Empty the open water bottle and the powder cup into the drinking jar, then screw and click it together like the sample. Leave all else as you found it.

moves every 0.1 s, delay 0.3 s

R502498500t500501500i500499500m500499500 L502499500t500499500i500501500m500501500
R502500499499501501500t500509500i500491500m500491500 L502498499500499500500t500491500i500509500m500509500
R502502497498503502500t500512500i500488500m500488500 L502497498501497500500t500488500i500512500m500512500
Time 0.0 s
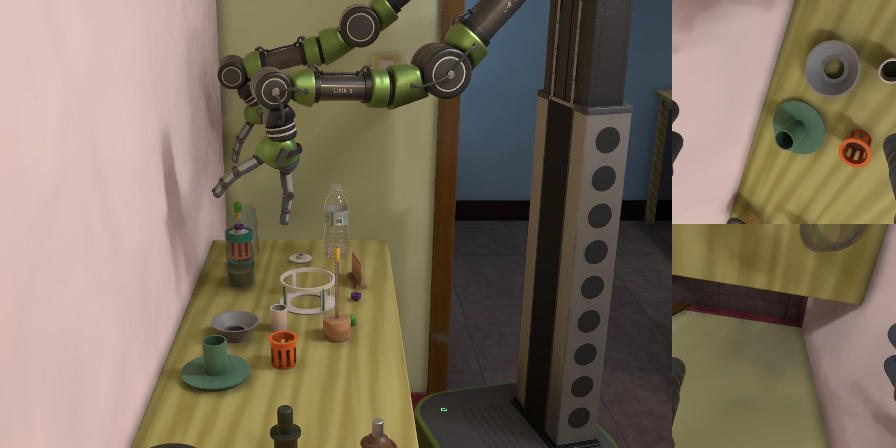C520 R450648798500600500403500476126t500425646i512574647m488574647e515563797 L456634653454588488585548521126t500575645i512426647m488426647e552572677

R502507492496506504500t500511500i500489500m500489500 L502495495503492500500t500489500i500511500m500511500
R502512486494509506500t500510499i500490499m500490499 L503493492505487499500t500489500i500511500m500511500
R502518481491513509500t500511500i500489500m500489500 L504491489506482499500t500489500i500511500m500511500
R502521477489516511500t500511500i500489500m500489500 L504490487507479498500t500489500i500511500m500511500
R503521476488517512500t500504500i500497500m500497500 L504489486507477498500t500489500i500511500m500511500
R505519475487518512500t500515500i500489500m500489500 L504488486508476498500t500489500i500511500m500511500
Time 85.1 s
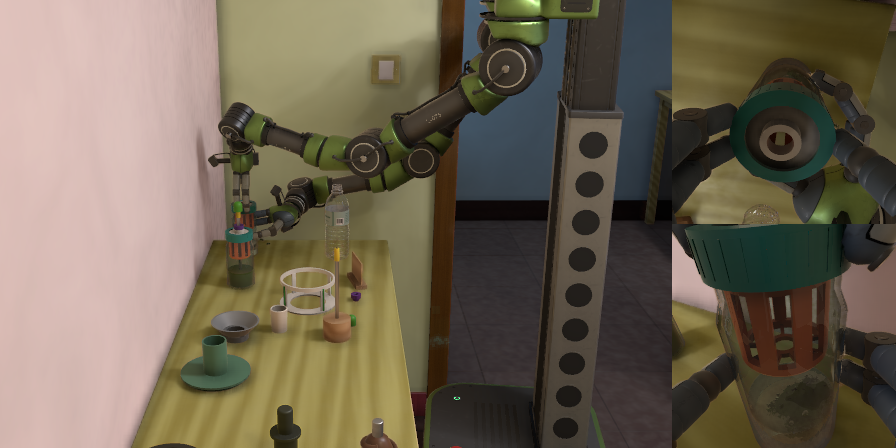C520 R440692771421521443442500581059t500463644i512539646m488540646e556651812 L439672771500600496509504600056t500537645i512463647m488464646e518625726

hold
hold
hold
hold
Lt500489499i500509499m500509499
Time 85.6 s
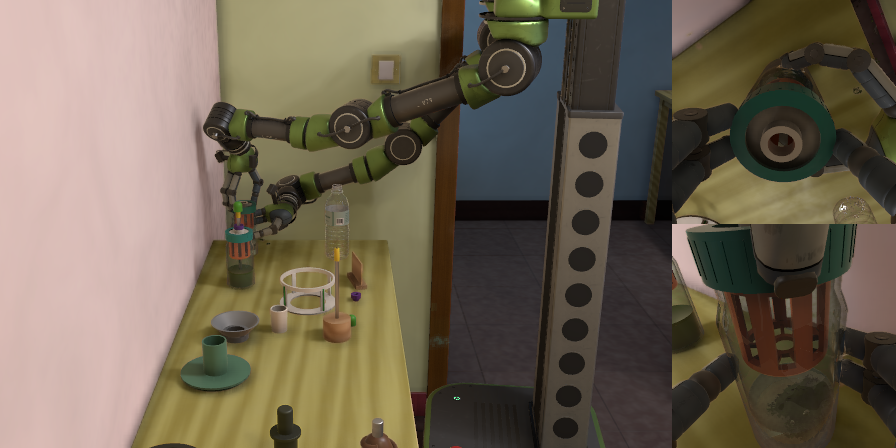C520 R440692772429520432431500572059t500464644i512539646m488540646e546644814 L439673771499600498561503579056t500537645i512464646m488464646e510610728

Lt500499500i500501500m500501500
Lt500501500i500498500m500498500
Lt500502500i500497500m500497500
Lt500503500i500496500m500496500
Lt500503500
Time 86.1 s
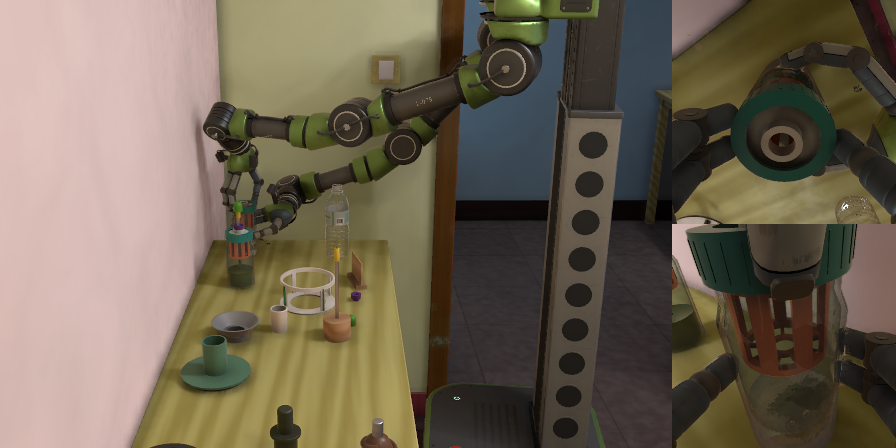C520 R440692772429521432431500572059t500464644i512539646m488540646e545644814 L439672771499600497562503579058t500538645i512463647m488463646e510609729

hold
hold
R502499499500504500500 L502499499500488501500m500499500
R502499498500512500500 L502499500500467501500
R503499496500520500500 L502499499500446500500
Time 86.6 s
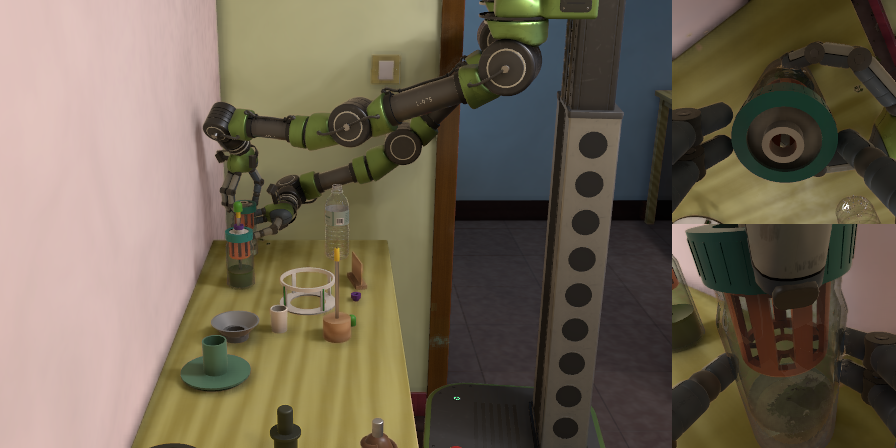C520 R440692772429521432431500572059t500464644i512539646m488540646e546644814 L439673771499600497562503579066t500542645i512459647m488459646e510609729

R505499496500524500500 L502499500501434500500
R505499496500526500500 L502498500501430500500
R504499496500527500500 L502499501501429500500
R503499496500527501500 L501499501501428500500
R503499497500527501500 L500499500501428501500
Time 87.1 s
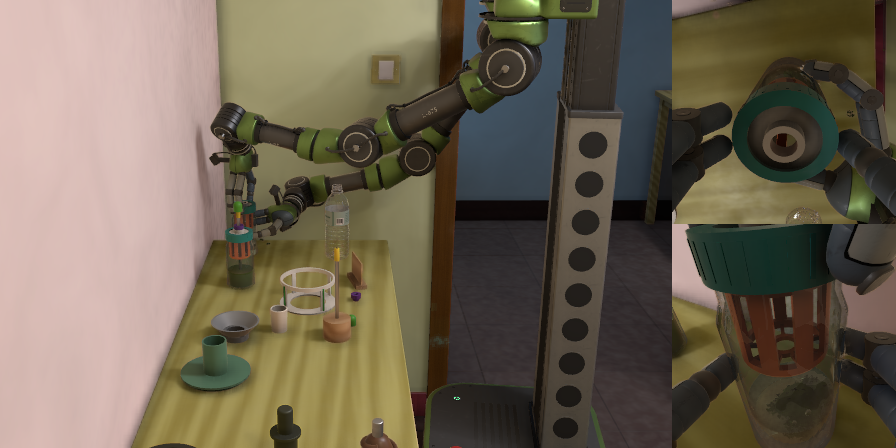C520 R440692771419521445444500583059t500464644i512539646m488540646e557652811 L439673771500600496520504598067t500543645i512459647m488459646e517623726

R503499498500522501500 L500499501501440501500
R502499499500515500500 L500498501501461502500
hold
R501499499
Lt500495500i500505500m500505500
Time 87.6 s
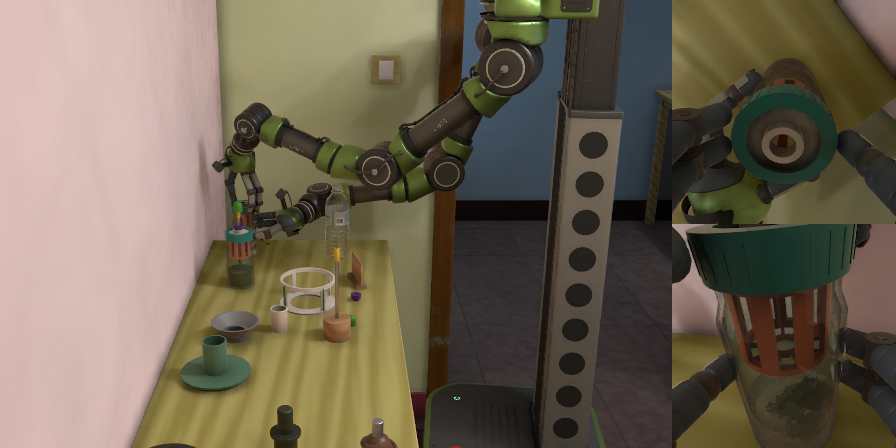C520 R440692771405521477477500597059t500464644i512539646m488540646e574660806 L439673771503600498430504571067t500543645i512459647m488459646e527635726

R501499499500500501500
Lt500495500i500505500m500505500
Lt500495500i500499500m500499500
Lt500496500i500503500m500503500
Lt500488498i500510499m500510499
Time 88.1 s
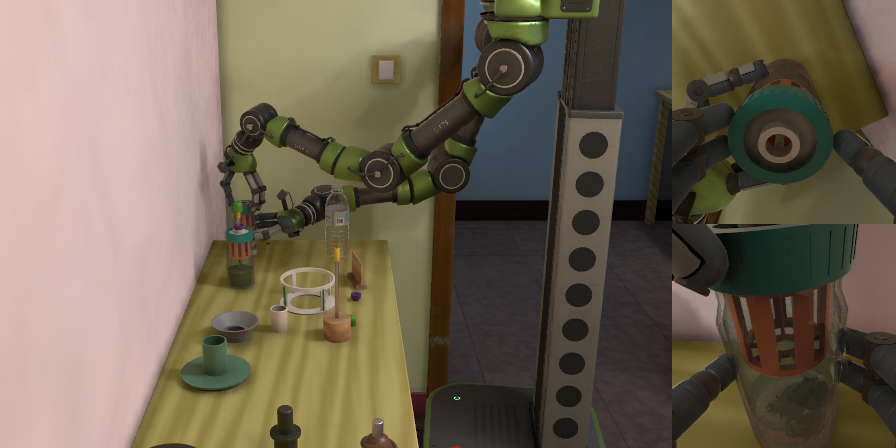C520 R440692771404521484483500599059t500464644i512539646m488540646e575661805 L438673771502600499419503559062t500539645i512461647m488461646e528637727

Lt500481495i500518497m500518497
Lt500479495i500519497m500519497
R501499500500495500500 L502499500500512500500t500478494i500520496m500520496
R501499502500487500500 L502499500500533499500t500479495
R500499503500480500500t500532490 L502500500500553500500
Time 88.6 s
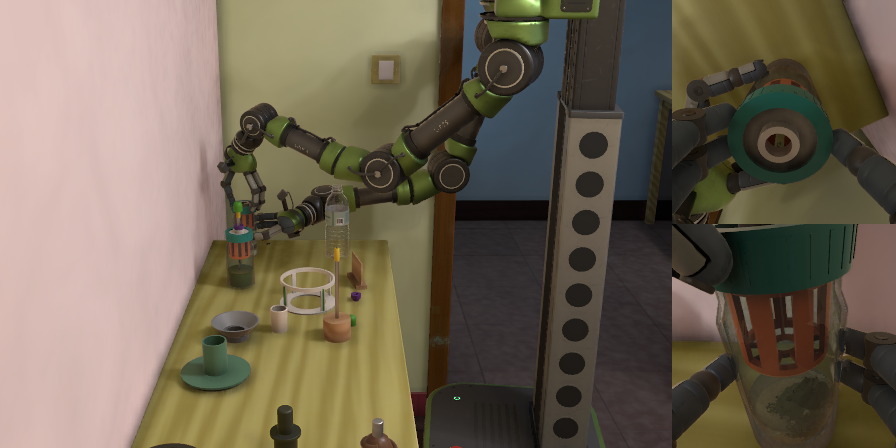C520 R440692771404521484483500599059t500464644i512539646m488540646e575661805 L438673771502600499419503559057t500536645i512462647m488462647e528636727

R500499504500476500500 L502500500500566500500
R499499504500474500500 L501500500501571500500
R499499504500473500500 L502500500501572500500
R498499504500474500500 L502499499501571500500
R499499504500474500500 L502499499501569500500
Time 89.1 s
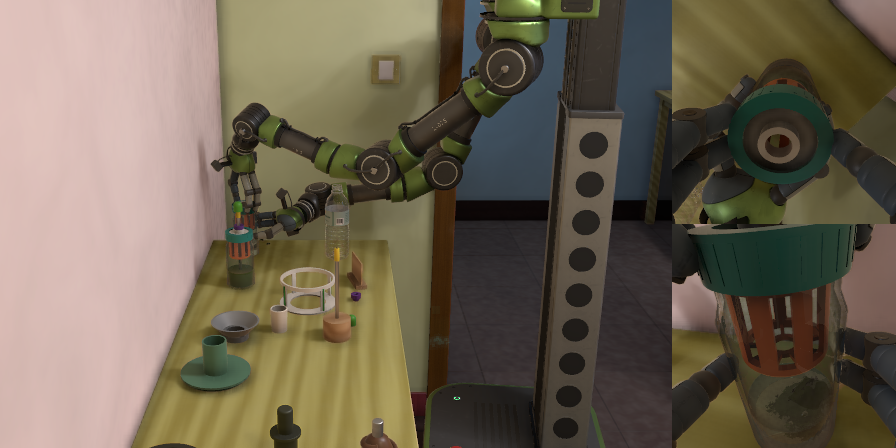C520 R440692771409521464463500593059t500463644i512539646m488540646e567658808 L439673771501600496463504593056t500536645i512463647m488462646e523631725

R499499504500478500500 L502499499501560499500
R501498503500485500500 L503499499500540499500
L503499499500521499500
hold
hold
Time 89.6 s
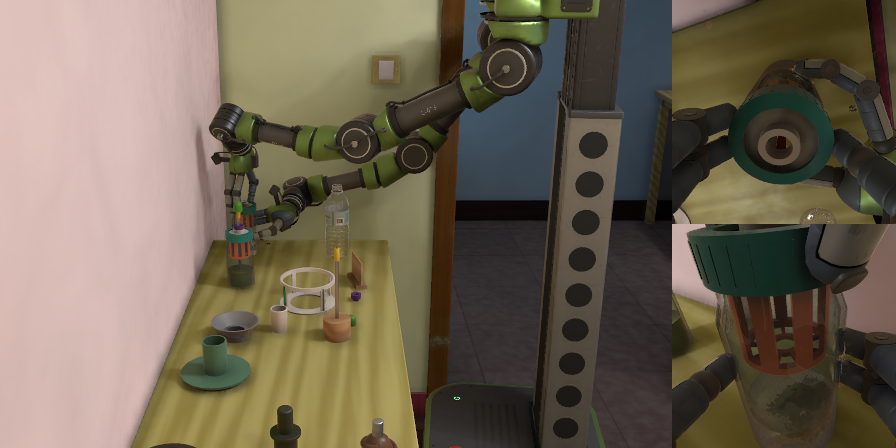C520 R440692771426520436434500575059t500463644i512539646m488540646e547645814 L439673771498600498552503585056t500536645i512463646m488463646e511612728

hold
hold
hold
Lt500486498i500511499m500511499
Lt500498500i500502500m500502500
